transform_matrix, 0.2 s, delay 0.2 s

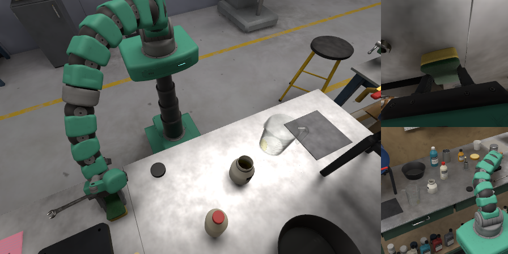R 646 -402 19, 53 -1 -85, 1 100 -1, 52. Camera 915 -201 724, -54 21 -82, 41 91 -3
matrix: -0.849 0.008 0.529 0.646 0.004 1.000 -0.010 -0.402 -0.529 -0.006 -0.849 0.019; gripper: 0.052

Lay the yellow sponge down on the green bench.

matrix: -0.849 0.007 0.528 0.623 0.004 1.000 -0.007 -0.390 -0.528 -0.004 -0.849 0.032; gripper: 0.051
